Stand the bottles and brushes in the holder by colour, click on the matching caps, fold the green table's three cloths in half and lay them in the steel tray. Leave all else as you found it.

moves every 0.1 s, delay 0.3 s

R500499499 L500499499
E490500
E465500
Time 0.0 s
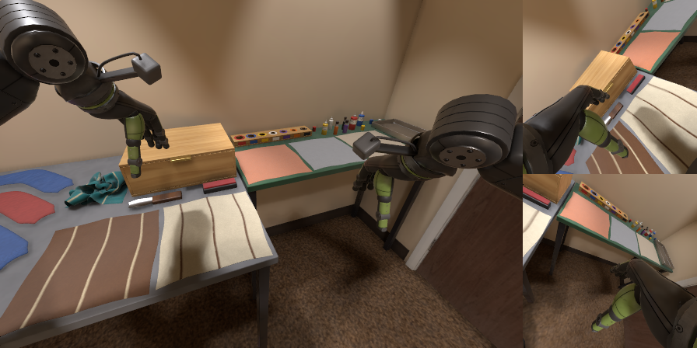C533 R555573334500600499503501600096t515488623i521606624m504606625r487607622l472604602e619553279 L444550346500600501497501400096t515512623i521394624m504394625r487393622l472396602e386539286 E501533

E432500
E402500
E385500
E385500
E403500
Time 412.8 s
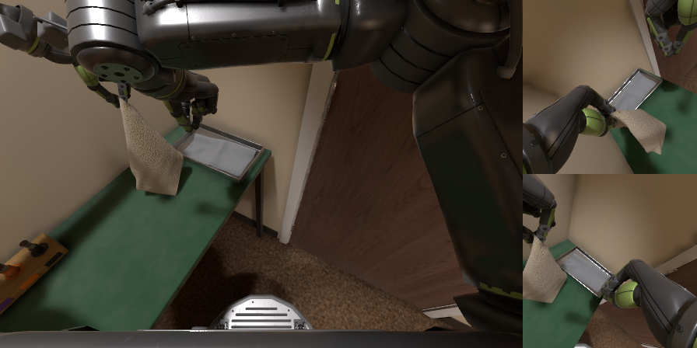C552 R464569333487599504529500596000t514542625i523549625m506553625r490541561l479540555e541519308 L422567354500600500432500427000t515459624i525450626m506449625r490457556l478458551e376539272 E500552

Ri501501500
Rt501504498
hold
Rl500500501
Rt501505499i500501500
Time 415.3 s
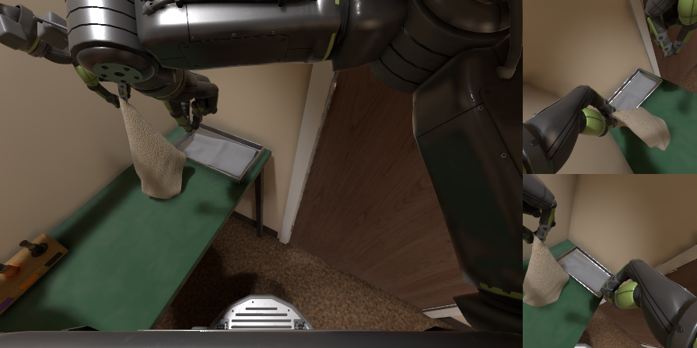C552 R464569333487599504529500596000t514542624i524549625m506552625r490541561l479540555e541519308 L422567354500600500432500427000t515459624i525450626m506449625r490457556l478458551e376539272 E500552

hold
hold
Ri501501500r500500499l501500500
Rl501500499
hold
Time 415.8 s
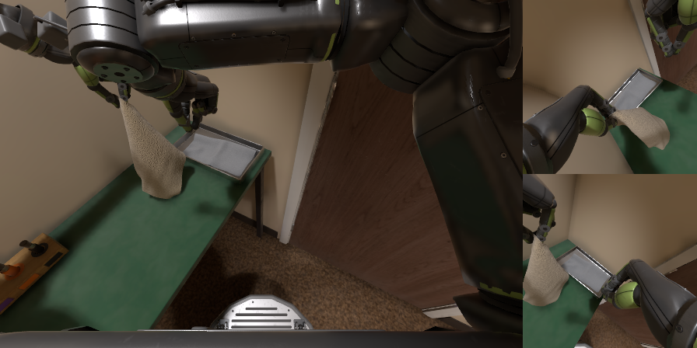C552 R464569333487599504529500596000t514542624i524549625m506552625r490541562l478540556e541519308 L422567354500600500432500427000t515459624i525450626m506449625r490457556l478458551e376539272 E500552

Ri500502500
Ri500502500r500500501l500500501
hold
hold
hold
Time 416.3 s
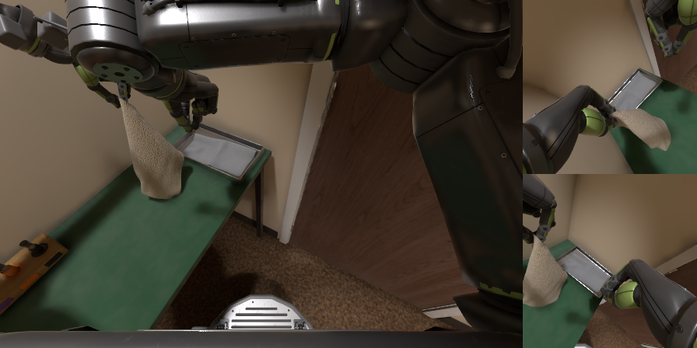C552 R464569333487599504529500596000t514542624i524549625m506552625r490541561l479540555e541519308 L422567354500600500432500427000t515459624i525450626m506449625r490457556l478458551e376539272 E500552

hold
Rr500500499l501500499
hold
hold
hold
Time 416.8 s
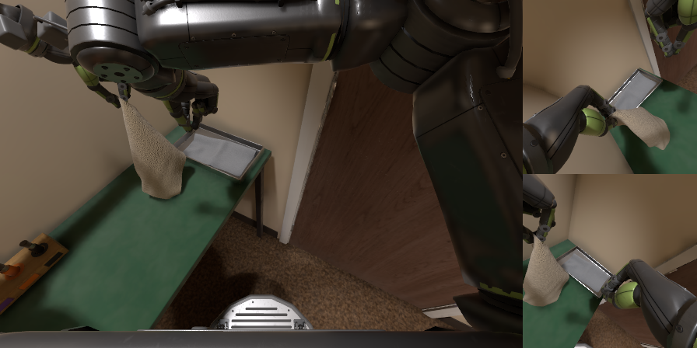C552 R464569333487599504529500596000t514542624i524549625m506552625r490541562l478540556e541519308 L422567354500600500432500427000t515459624i525450626m506449625r490457556l478458551e376539272 E500552

hold
hold
hold
hold
Rt500504498
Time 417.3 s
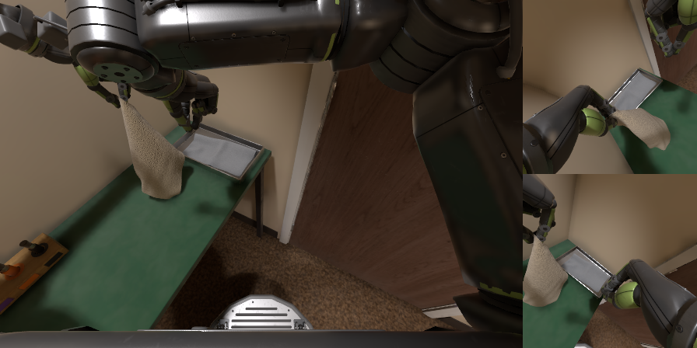C552 R464569333487599504529500596000t514542624i524549625m506552625r490541561l479540555e541519308 L422567354500600500432500427000t515459624i525450626m506449625r490457556l478458551e376539272 E500552

hold
hold
hold
Rt501504499
hold
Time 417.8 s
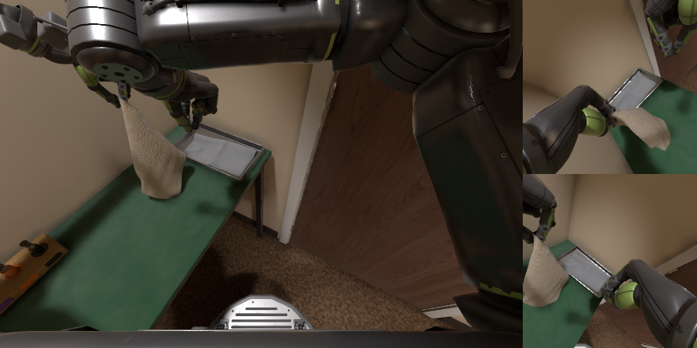C552 R464569333487599504529500596000t513542624i524549625m506552625r490541561l479540555e541519308 L422567354500600500432500427000t515459624i525450626m506449625r490457556l478458551e376539272 E500552

hold
hold
Rr500500499
hold
hold
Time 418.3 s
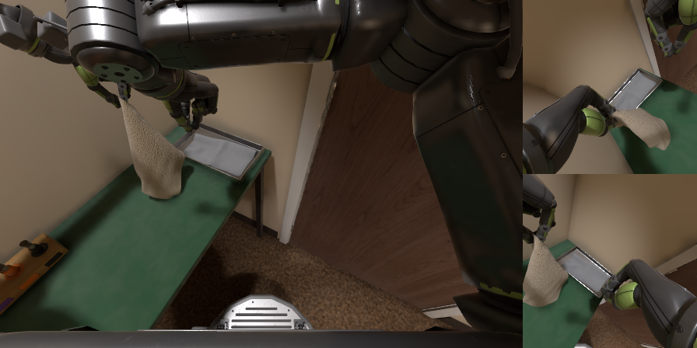C552 R464569333487599504529500596000t514542624i524549625m506552625r490541561l479540555e541519308 L422567354500600500432500427000t515459624i525450626m506449625r490457556l478458551e376539272 E500552

hold
hold
hold
hold
hold
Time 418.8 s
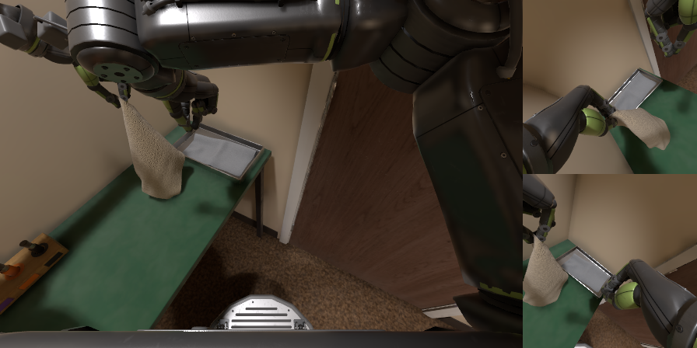C552 R464569333487599504529500596000t514542624i524549625m506552625r490541561l479540555e541519308 L422567354500600500432500427000t515459624i525450626m506449625r490457556l478458551e376539272 E500552

hold
hold
hold
Ri500501500
Rt501505499
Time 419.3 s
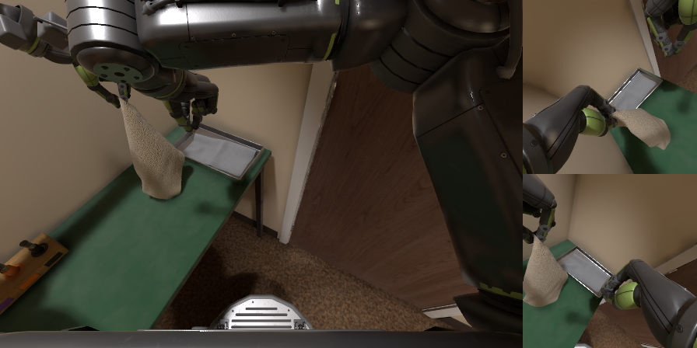C552 R464569333487599504529500596000t514542624i524549625m506552625r490541561l479540555e541519308 L422567354500600500432500427000t515459624i525450626m506449625r490457556l478458551e376539272 E500552

hold
hold
Ri501501500
hold
Rt501504499
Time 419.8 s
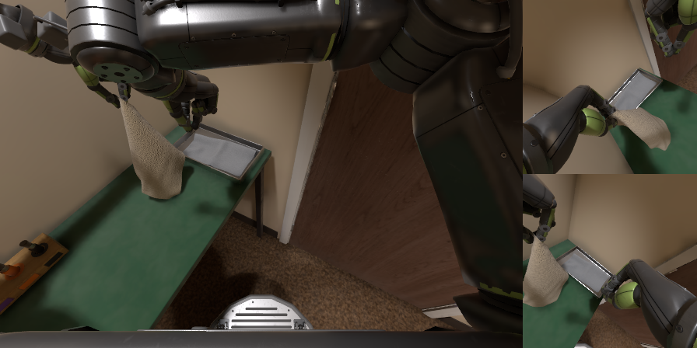C552 R464569333487599504529500596000t513542624i523549625m506552625r490541561l479540555e541519308 L422567354500600500432500427000t515459624i525450626m506449625r490457556l478458551e376539272 E500552

Rt501503499i500502500r500500501
Rl500500501
hold
Rt501504498
hold
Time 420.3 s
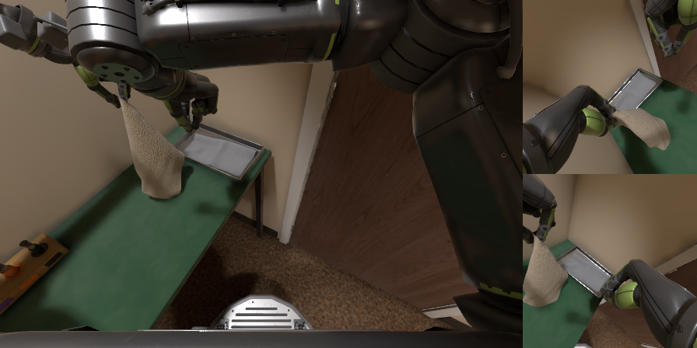C552 R464569333487599504529500596000t514542624i524548625m506553625r490541561l479540555e541519308 L422567354500600500432500427000t515459624i525450626m506449625r490457556l478458551e376539272 E500552

Rr500500499l500500499
hold
hold
hold
hold
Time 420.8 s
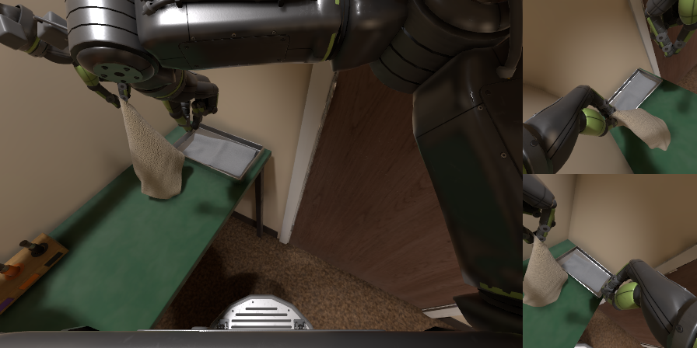C552 R464569333487599504529500596000t513542624i523548625m506553625r490541561l479540556e541519308 L422567354500600500432500427000t515459624i525450626m506449625r490457556l478458551e376539272 E500552

hold
hold
hold
hold
hold
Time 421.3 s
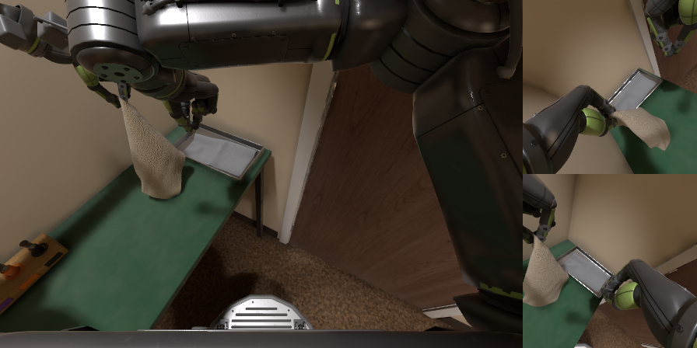C552 R464569333487599504529500596000t513542624i523548625m506553625r490541561l478540555e541519308 L422567354500600500432500427000t515459624i525450626m506449625r490457556l478458551e376539272 E500552

hold
hold
hold
hold
hold
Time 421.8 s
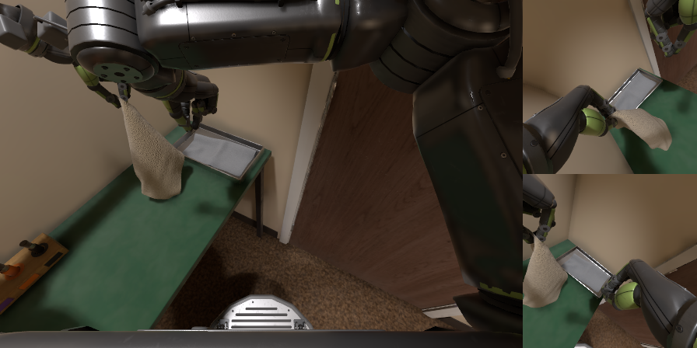C552 R464569333487599504529500596000t513542624i523548625m506553625r490541561l478540555e541519308 L422567354500600500432500427000t515459624i525450626m506449625r490457556l478458551e376539272 E500552

hold
Ri501502500
hold
hold
hold
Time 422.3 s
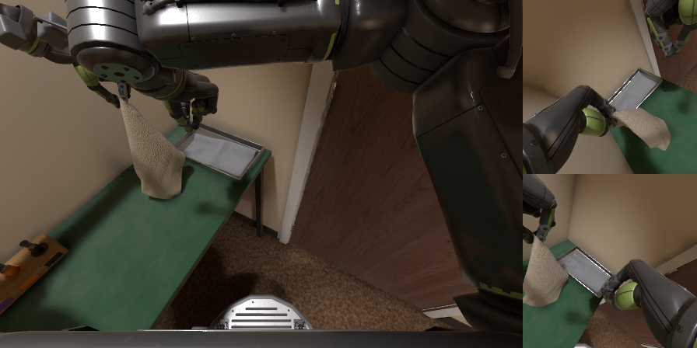C552 R464569333487599504529500596000t513542624i523548625m506553625r490541561l478540555e541519308 L422567354500600500432500427000t515459624i525450626m506449625r490457556l478458551e376539272 E500552

hold
hold
hold
hold
hold
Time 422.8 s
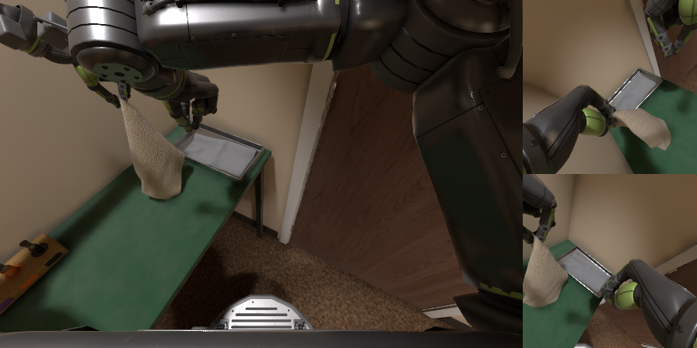C552 R464569333487599504529500596000t514542624i524548625m506553625r490541561l478540555e541519308 L422567354500600500432500427000t515459624i525450626m506449625r490457556l478458551e376539272 E500552

hold
hold
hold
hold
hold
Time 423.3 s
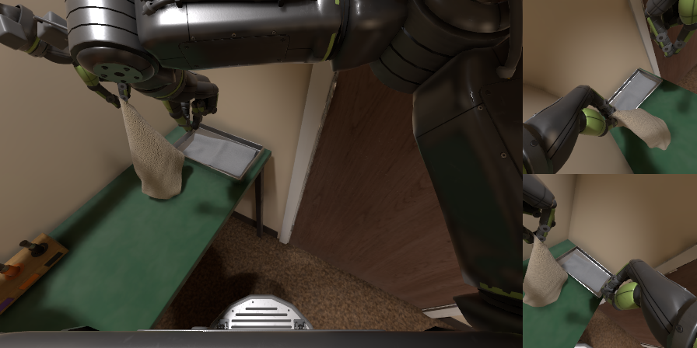C552 R464569333487599504529500596000t514542624i524548625m506553625r490541561l478540555e541519308 L422567354500600500432500427000t515459624i525450626m506449625r490457556l478458551e376539272 E500552

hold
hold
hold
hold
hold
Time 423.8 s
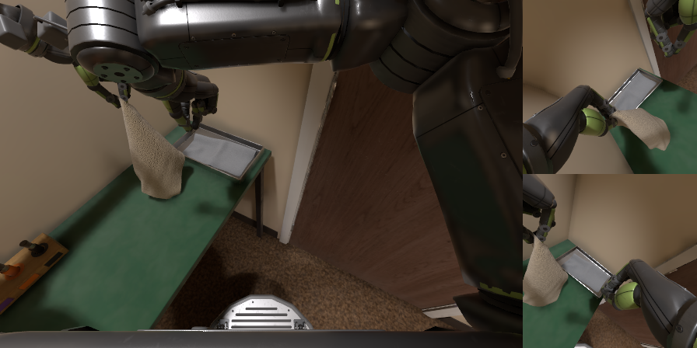C552 R464569333487599504529500596000t514542624i524548625m506553625r490541561l478540555e541519308 L422567354500600500432500427000t515459624i525450626m506449625r490457556l478458551e376539272 E500552

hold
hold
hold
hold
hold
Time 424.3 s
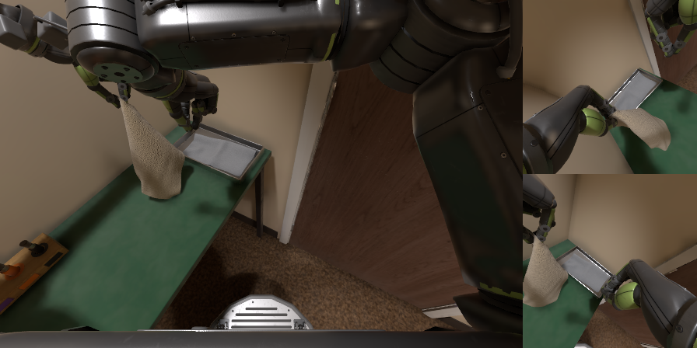C552 R464569333487599504529500596000t514542624i524548625m506553625r490541561l478540555e541519308 L422567354500600500432500427000t515459624i525450626m506449625r490457556l478458551e376539272 E500552

Ri501504501
R503502502500497501500t501502500m500501500
R505505505501494503500t501492501i502511502m501508501r500500502l501500502
R508508509501492505500t500483501i502519501m501515501r500499505l501499503
R509510510500489506500t500481500i501520501m500516500
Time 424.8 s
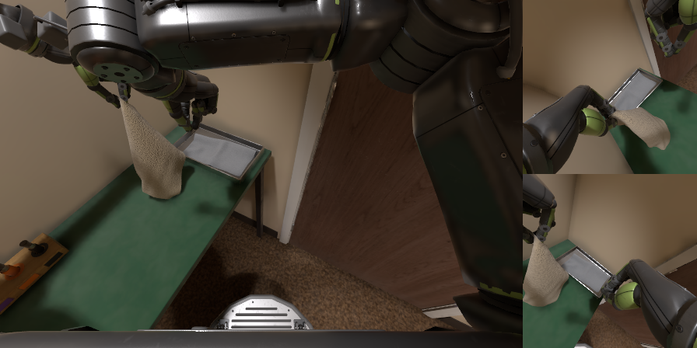C552 R464569333487599504529500596000t514542624i524549625m506553625r490541561l478540555e541519308 L422567354500600500432500427000t515459624i525450626m506449625r490457556l478458551e376539272 E500552

R510511511500488507500t500487500i500515500l500499502 L503497497501503501500
R509511511501489507500i499507499l500500502e527513506 L503494494502505502500
R509511511501489506500 L504492491503508502500
R509511511501488507500t501500500i499500498 L505490490504510503500
R509511511501488507500i499500499 L505490490504511503500
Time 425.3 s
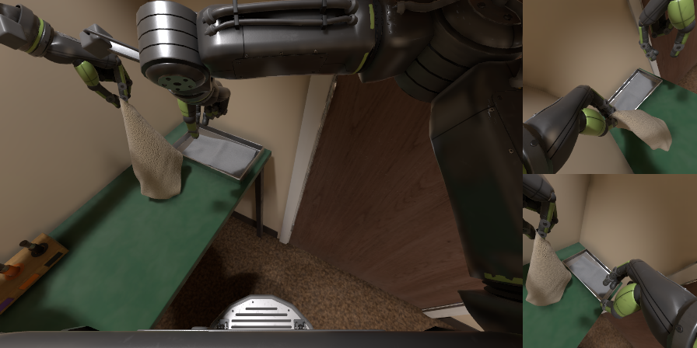C552 R467574338477597501512502599029t514524624i525569627m506569625r490540565l479539558e553525312 L422567354500600501430500428000t515459624i525450626m506449625r490457556l478458551e376539272 E500552

R509511511501488507500 L506489490504511503500
R507512510500489507500 L505490490503511503500
R505512508499489506500 L506490490503511503500
R503512507498488506500 L507493488504511502500
R502512507497488506500 L508496487504511501500
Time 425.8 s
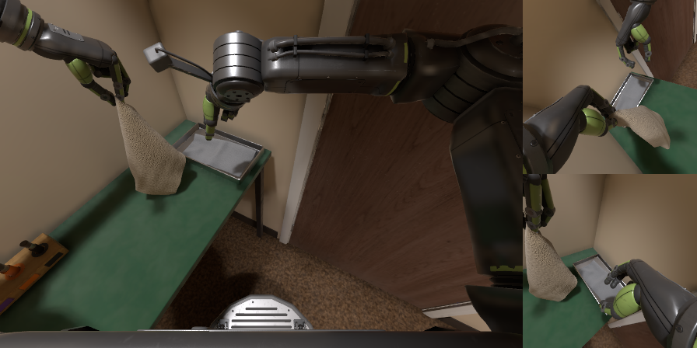C552 R470581345465594496490500599032t515523624i524570625m506570625r490540566l479539560e568535314 L424562350495600508418501442000t515459624i525450626m506449625r490457556l478458551e375539271 E500552

R501513506497489506500 L508498487504512501500
R501513506498489506500 L509498486504512501500
R502513505498488506500 L509499486503511500500
R502513505497488506500 L509499486503511500500
R501513506497489506500e500519500 L509499486504511500500
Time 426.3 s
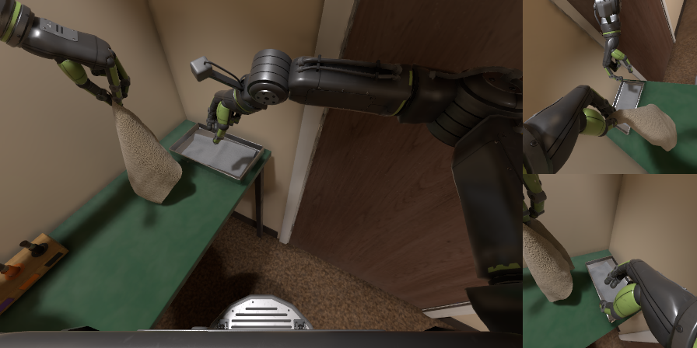C552 R471588349457589483468502595032t515523624i523570625m506570625r490540566l479539560e575546314 L428560344494598517408501461000t515459624i525450626m506449625r490457556l478458551e374540269 E500552

R501512506498489506500e498519500 L509499487504511500500
R501511505499490506500e497520500 L509499486504512501500
R501510504499491505500 L509499486504512501500e498498494
R501507502499493503500 L509498486504511500500e498498494
R501504502499495503500 L509498486504511500500e499502498
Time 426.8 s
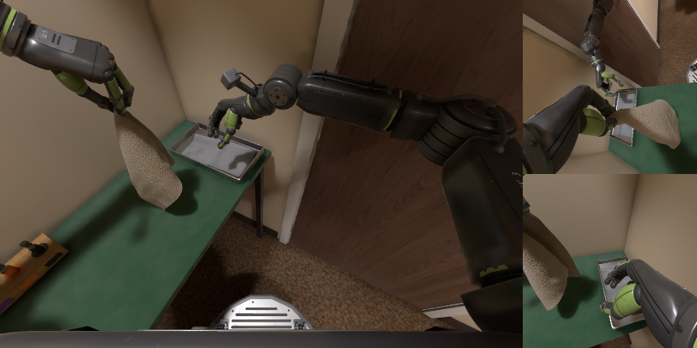C552 R471596352453582469447502585032t515523624i523570625m506570625r490540566l479539560e577557313 L432560337498597525402502482000t515459624i525450626m506449625r490457556l478458551e372542266 E500552

L508500486503511501500e499504499
L509499487504511501500e499502498
L508498488504510500500
L507499489503509500500
L505499492502507500500
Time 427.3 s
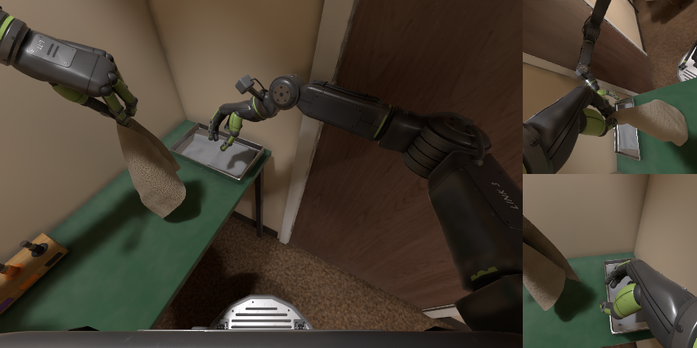C552 R471599354451578462438500579032t515523624i523570625m506570625r490540566l479539560e575564313 L437560330503595532400501504000t515459624i525450626m506449625r490457556l478458551e371542263 E500552

L504499494501505500500
L503499496
hold
hold
hold
